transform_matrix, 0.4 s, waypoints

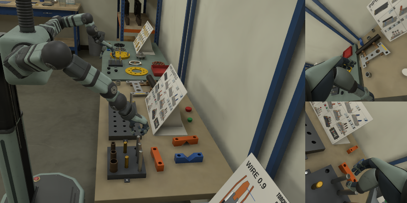R 539 -320 155, 1 0 -100, 97 24 1, 27, tips 12 20 104, 20 59 105, 5 59 106, -8 34 55. L 411 429 252, 0 0 -100, -91 -42 0, 81, tips 13 10 103, 18 -89 104, 3 -89 105, -11 -90 102. Base. Camera 400 -1251 808, 18 87 -46, 98 -16 8
right matrix: -0.242 0.970 0.007 0.539 0.970 0.242 0.001 -0.320 -0.001 0.007 -1.000 0.155; gripper: 0.027; thumb: 0.012 0.020 0.104; index: 0.020 0.059 0.105; middle: 0.005 0.059 0.106; ring: -0.008 0.034 0.055
left matrix: 0.417 -0.909 -0.001 0.411 -0.909 -0.417 -0.003 0.429 0.002 0.002 -1.000 0.252; gripper: 0.081; thumb: 0.013 0.010 0.103; index: 0.018 -0.089 0.104; middle: 0.003 -0.089 0.105; ring: -0.011 -0.090 0.102
base: 0.000 0.000 0.000

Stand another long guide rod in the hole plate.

right matrix: -0.242 0.970 -0.001 0.542 0.970 0.242 -0.005 -0.316 -0.004 -0.003 -1.000 0.118; gripper: 0.026; thumb: 0.012 0.021 0.104; index: 0.020 0.058 0.105; middle: 0.005 0.058 0.105
left matrix: 0.417 -0.909 -0.001 0.410 -0.909 -0.417 -0.004 0.429 0.003 0.002 -1.000 0.253
